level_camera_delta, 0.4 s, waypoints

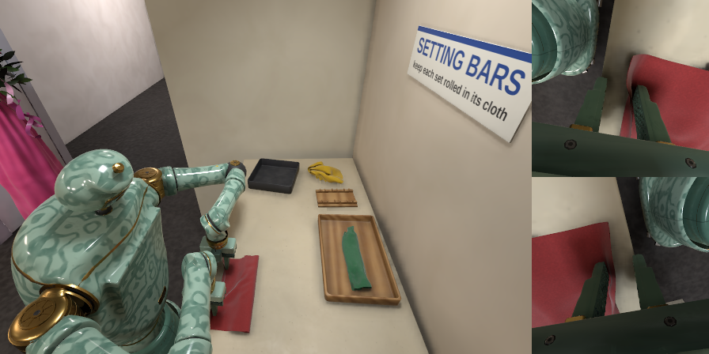R -214 770 420, -6 100 1, -99 -6 10, 28. L -198 770 579, -6 100 0, 99 6 -8, 30. Base. Camera 786, -3 57 82, 100 5 0

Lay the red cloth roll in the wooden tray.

R480499501500500502500 L478500501501500502500
